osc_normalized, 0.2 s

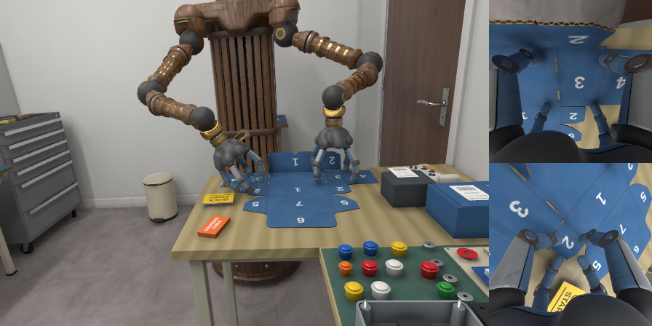R 758 82 33, 1 53 -85, 100 -3 0, 50, tips 0 -35 179, 35 0 179, 0 35 178, -34 0 178. L 653 379 21, 0 0 -100, -69 73 0, 144, tips 0 82 179, 81 0 179, 0 -81 179, -82 0 179. Base. Camera 1779 182 440, -95 -11 -31, -9 99 -8

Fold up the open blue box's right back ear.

[-0.001, 0.030, 0.030, 0.000, 0.000, 0.000, 0.49, 0.000, 0.000, 0.000, 0.000, 0.000, 0.000, 0.000, 0.000, 0.000, 0.000, 0.000, 0.000, 0.000, 0.000, 0.000, 0.000, 0.000, 0.000, -0.47, 0.000, 0.000, 0.000, 0.006, 0.000, 0.000, 0.000, 0.000, 0.000, 0.000, 0.000, 0.000, 0.000, 0.000, 0.000]
